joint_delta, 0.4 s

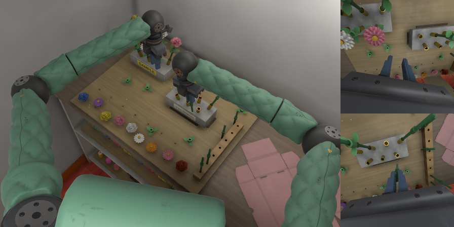R joints 73 15 -81 94 -113 102 -83, 759 98 992, 6 -14 -99, -37 -92 10, 7. L joints 69 41 -68 83 77 -97 -1, 890 290 997, -7 -4 -100, -63 -77 8, 27. Torso joints 775. Base. Camera 6 -60 2017, 54 17 -83, 31 -95 0

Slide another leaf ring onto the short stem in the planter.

R529397483365472505471493 L475543489473474555298500 B500500500
